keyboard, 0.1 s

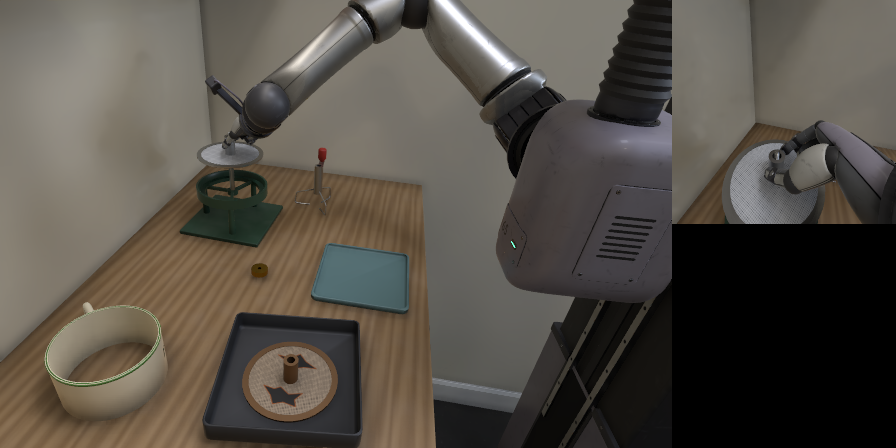R -187 315 802, -65 73 23, 31 -2 95, 7, tips 13 25 104, 13 52 105, 5 38 52, -8 36 47. Base. Camera 1359, 4 52 85, 100 -7 0

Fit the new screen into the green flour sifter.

> f12 x7
